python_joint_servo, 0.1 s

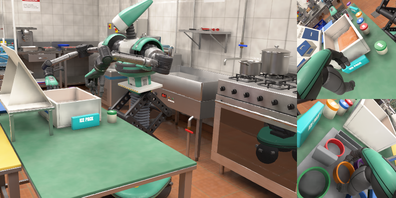R joints 79 67 -85 90 120 -65 -78, 472 -271 35, -1 0 -100, 1 100 0, 54, tips 15 11 124, 24 80 126, 6 81 125, -10 40 61, -21 40 55. L joints 82 74 -62 77 119 -96 -78, 471 409 200, -1 1 -100, -8 100 1, 40, tips 15 -19 124, 24 -74 125, 7 -74 125, -10 -40 66, -21 -39 59. Torso joints 235. Base. Camera 1091 1772 548, -54 -81 -24, -83 55 3
right.servo_j([1.371, 1.169, -1.491, 1.577, 2.087, -1.137, -1.357])
right.gripper.move(0.054)
right.move_thumb(0.015, 0.011, 0.124)
right.move_index(0.024, 0.080, 0.126)
right.move_middle(0.006, 0.081, 0.125)
right.move_ring(-0.010, 0.040, 0.061)
right.move_little(-0.021, 0.040, 0.055)
left.servo_j([1.424, 1.286, -1.081, 1.350, 2.083, -1.668, -1.356])
left.gripper.move(0.040)
left.move_thumb(0.015, -0.019, 0.124)
left.move_index(0.024, -0.074, 0.125)
left.move_middle(0.007, -0.074, 0.125)
left.move_ring(-0.010, -0.040, 0.066)
left.move_little(-0.021, -0.039, 0.059)
torso.move(0.235)
base.move(0.000, 0.000, 0.000)

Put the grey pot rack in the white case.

right.servo_j([1.432, 1.201, -1.441, 1.624, 2.089, -1.217, -1.285])
right.gripper.move(0.039)
right.move_thumb(0.016, 0.035, 0.121)
right.move_index(0.023, 0.068, 0.124)
right.move_middle(0.006, 0.070, 0.123)
right.move_ring(-0.010, 0.040, 0.058)
right.move_little(-0.021, 0.040, 0.053)
left.servo_j([1.423, 1.288, -1.082, 1.351, 2.083, -1.667, -1.357])
left.move_middle(0.007, -0.075, 0.125)
left.move_ring(-0.010, -0.040, 0.065)
